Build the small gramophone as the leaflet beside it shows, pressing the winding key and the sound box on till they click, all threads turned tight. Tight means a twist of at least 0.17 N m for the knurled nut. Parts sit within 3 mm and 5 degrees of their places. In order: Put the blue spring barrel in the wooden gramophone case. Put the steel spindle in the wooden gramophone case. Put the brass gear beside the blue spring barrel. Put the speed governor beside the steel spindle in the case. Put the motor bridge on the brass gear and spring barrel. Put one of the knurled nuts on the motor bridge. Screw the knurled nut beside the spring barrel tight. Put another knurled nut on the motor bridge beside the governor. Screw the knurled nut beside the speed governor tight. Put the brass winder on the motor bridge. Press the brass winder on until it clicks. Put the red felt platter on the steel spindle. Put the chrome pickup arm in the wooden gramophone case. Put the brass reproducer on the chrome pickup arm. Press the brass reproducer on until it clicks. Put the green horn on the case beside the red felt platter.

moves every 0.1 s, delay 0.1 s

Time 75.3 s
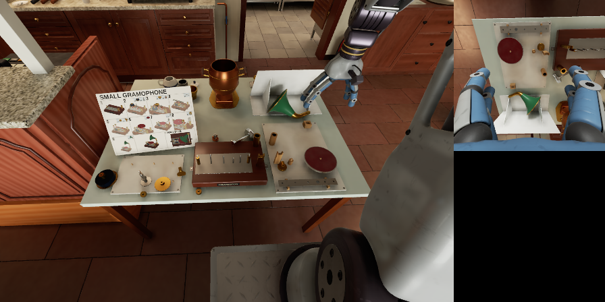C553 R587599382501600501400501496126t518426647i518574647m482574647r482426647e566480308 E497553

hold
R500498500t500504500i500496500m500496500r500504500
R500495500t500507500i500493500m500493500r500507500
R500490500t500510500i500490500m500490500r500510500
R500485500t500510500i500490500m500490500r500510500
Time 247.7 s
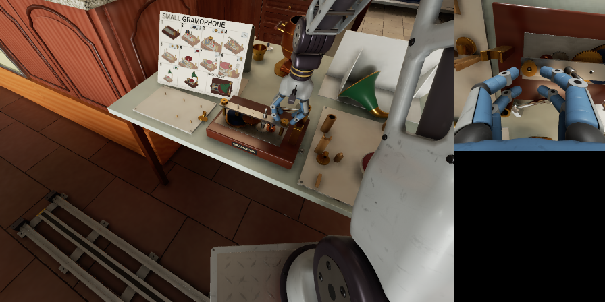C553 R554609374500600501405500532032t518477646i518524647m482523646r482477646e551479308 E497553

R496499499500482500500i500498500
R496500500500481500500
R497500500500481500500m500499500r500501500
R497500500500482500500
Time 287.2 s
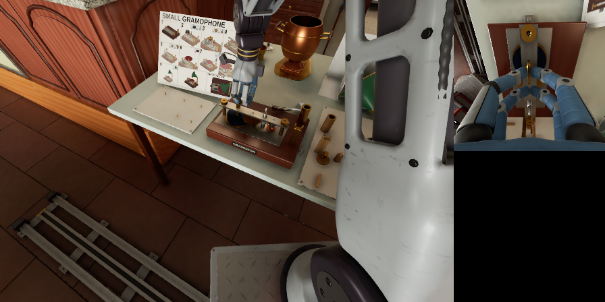C553 R518602387499600500546500589002t519491646i518509646m482509645r482492645e535483313 E497553

Rt500497499i500503499m500503500r500497500
Rt500495500i500506500m500505501r500495501
Rt500494501i500506501
Rt500497501i500504501r500496501
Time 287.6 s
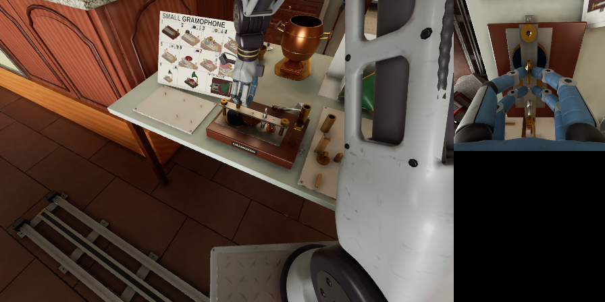C553 R518602387499600500546500589009t519487646i518512646m482513645r482488645e535483313 E497553

Ri500501501m500502501r500498501
hold
hold
R500495501
R501488501t500498500i500503500m500502500r500498500
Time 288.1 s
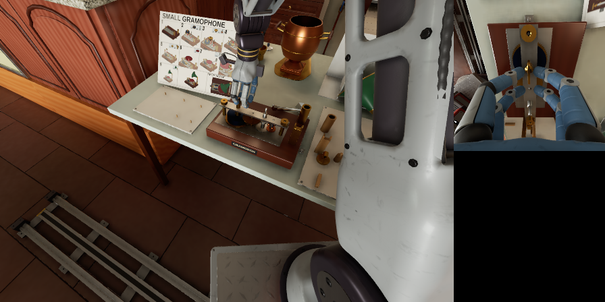C553 R518602387499600500546500589013t519485646i518514647m482515647r482485646e535483313 E497553

R506477498t500494500i500506500m500505500r500495500
R513471494t500491500i500509500m500508500r500491500
R527480486t500489500i500511500m500511500r500489500
R541493480t500489500i500512500m500512500r500488500
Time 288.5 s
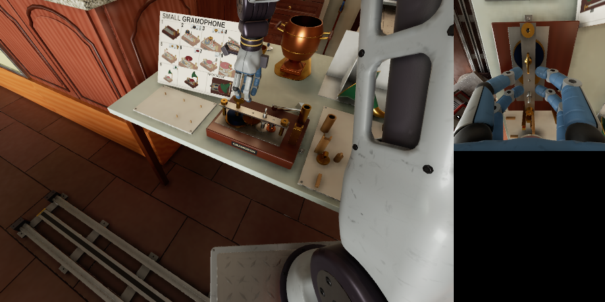C553 R520594386499600500546500589023t519480646i518519647m482519647r482481646e537480308 E497553

R547499477t500489500i500512500m500512500r500488500
R548500476t500489500i500512500m500512500r500488500
R548500476t500489500i500512500m500512500r500488500
R548500475t500489500i500512500m500512500r500488500
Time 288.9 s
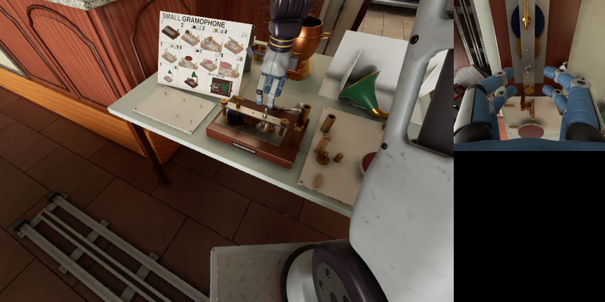C553 R542592375499600500546500589054t519465646i518535647m482535647r482465647e548473298 E497553

R547500476t500489500i500512500m500512500r500488500
R547500476t500489500i500512500m500512500r500488500
R547500476t500488500i500512500m500512500r500488500
R548499476t500488500i500512500m500512500r500488500
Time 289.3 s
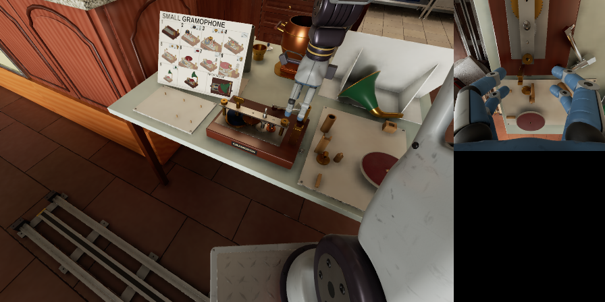C553 R563592364499600500546500589082t519451647i518549647m482549647r482451647e555470290 E497553

R548500476t500489500i500512500m500512500r500489500
R547500476t500489500i500512500m500511500r500489500
R547502476t500488500i500511500m500511500r500489500
R547504477500501499500i500511499m500511499r500488499
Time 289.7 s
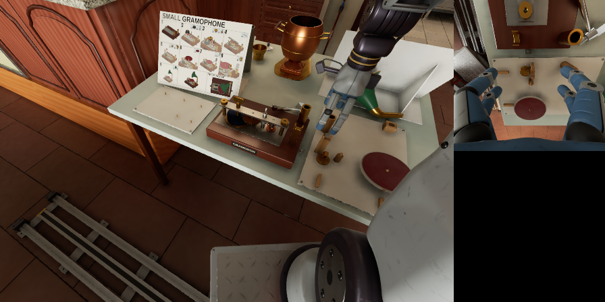C553 R584592354499600500546500589112t519436647i518564647m482563647r482437647e562469285 E497553

R546509477t500492500i500508500m500509500r500491500
R545515477i500505500m500505500r500495500
R543522478i500502500
R540528480
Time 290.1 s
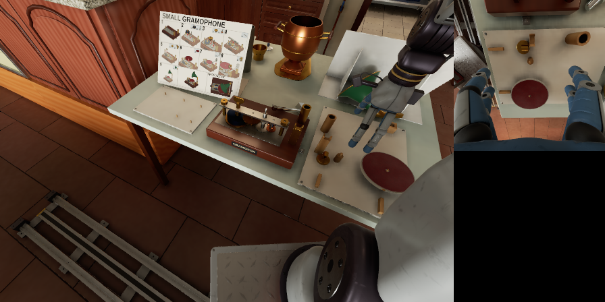C553 R604597344499600500546500589126t519426647i518574647m482574647r482426647e571470285 E497553

R537532481
R536534482
R533532483
R529529485
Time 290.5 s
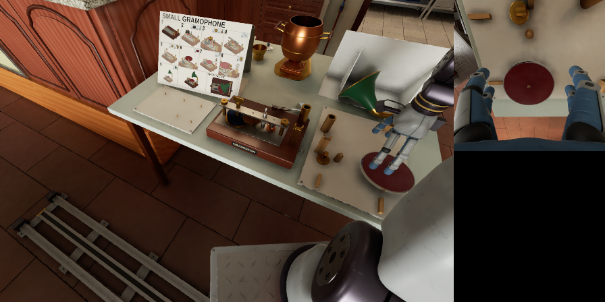C553 R620611335499600500546500589126t519426647i518574647m482574647r482426647e584476290 E497553

R521521489
R513513494
R506505497
hold
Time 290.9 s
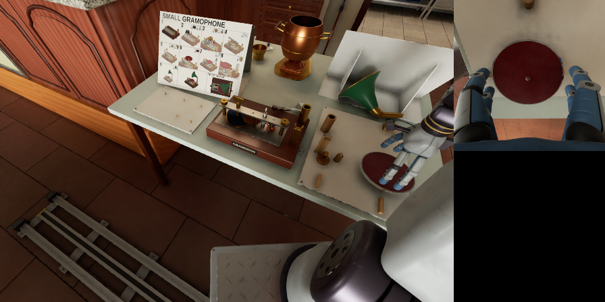C553 R628619331500600500546500589126t519426647i518574647m482574647r482426647e590479292 E497553

R500500500
hold
hold
Rt500496498i500505498m500505498r500495498
Rt500486492i500514492m500514492r500486492
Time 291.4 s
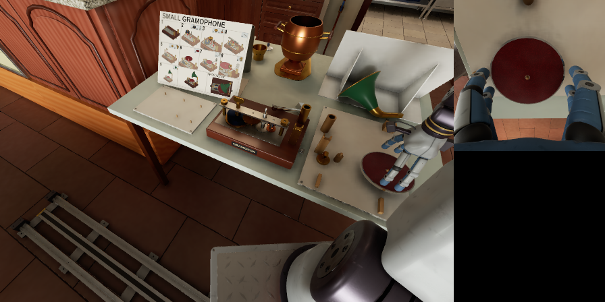C553 R629619331500600500546500589126t519425646i518575646m482575647r482425646e590479292 E497553

Rt500478485i500523486m500523486r500477486
Rt500478483i500523484m500523484r500477484
Ri500516488m500517488r500484488
hold
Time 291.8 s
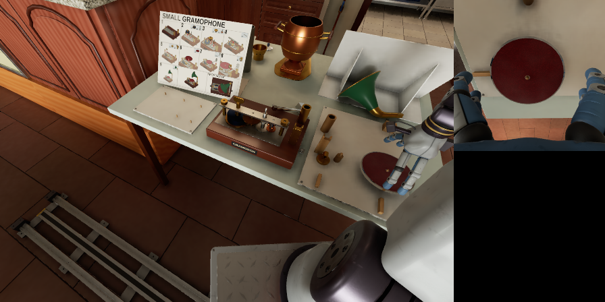C553 R629619331500600500546500589126t519401629i518599631m482599631r482401631e590479292 E497553

hold
hold
R501503499t500501501i500498501m500498501r500502501
R501507498t500505504i500494504m500493504r500506504
R501512498t500508507m500490506
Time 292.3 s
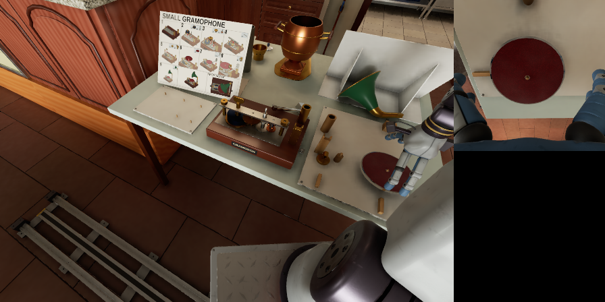C553 R629620331500600500546500589126t519400628i518599631m482601630r482401631e591480293 E497553

R500516498t500509508i500494503m500490506r500506503
R500514498t500505504i500495503m500495503r500505503
R500509499t500503503i500495503m500497502r500505503
R500504500t500505503i500495503m500496502r500505503
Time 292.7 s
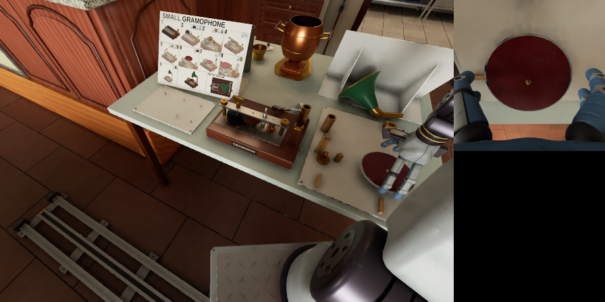C553 R629626330500600500546500589126t519409635i518592635m482591636r482408635e594483296 E497553

Rt500509505i500488506m500488506r500512506
R500500500t500500499i500499500m500499500r500501500
Rt500502501i500499501m500499501r500501501
Rt500501501i500500501m500500501r500500501
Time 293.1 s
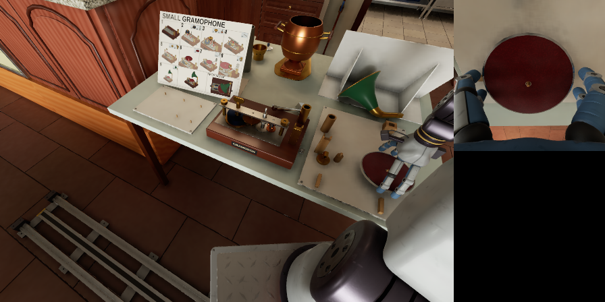C553 R629626330500600500546500589126t519413638i518586638m482585639r482414638e594483296 E497553

Rt500502502i500499502r500501502
Rt500503503i500497503m500497503r500503503
Rt500503503i500496503m500496503r500504503
Rt500504503i500494504m500495503r500506504
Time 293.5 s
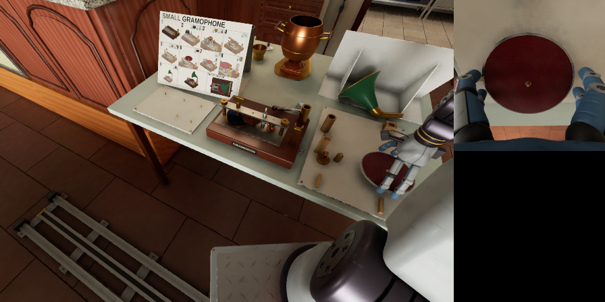C553 R629626330500600500546500589126t519416641i518585640m482585640r482415640e594483296 E497553

Rt500505503i500494504m500494504r500506504
Rt500505502i500494503m500495503r500506503
Rt500501500i500494503m500495503r500501500
Rt500498499i500498501m500494503
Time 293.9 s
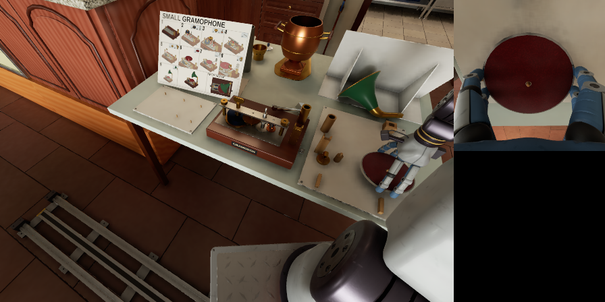C553 R629626330500600500546500589126t519420643i518579644m482579644r482420643e594483296 E497553

Rt500509503i500483506m500483506r500518506
Rt500522507i500466508m500466508r500537510
Rt500533507i500451506m500451506r500554508
Rt500532507i500452506
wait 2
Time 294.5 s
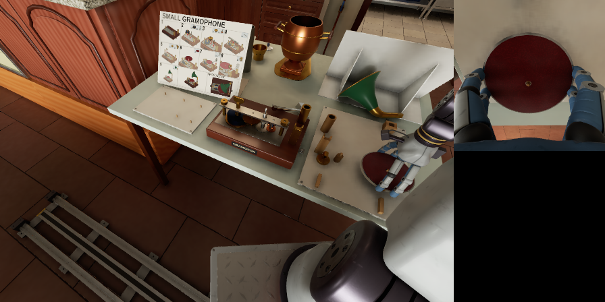C553 R629626330500600500546500589126t519422644i518575645m482575646r482422644e594483296 E497553

Rt499531507
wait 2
R500496500
R500491500
R500483500
R500477500
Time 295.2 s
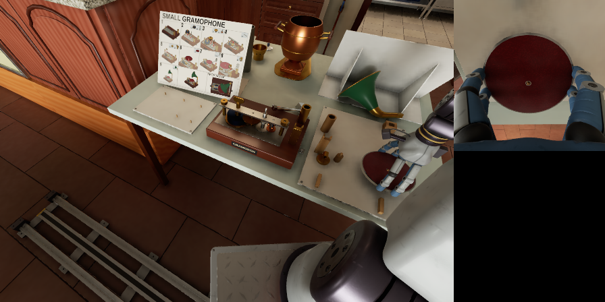C553 R629624330500600500546500589126t519422644i518575645m482575646r482422644e592481294 E497553

R501465500
R501457500
R500453500
R500455501t499532507i500454506m500454506r500553507
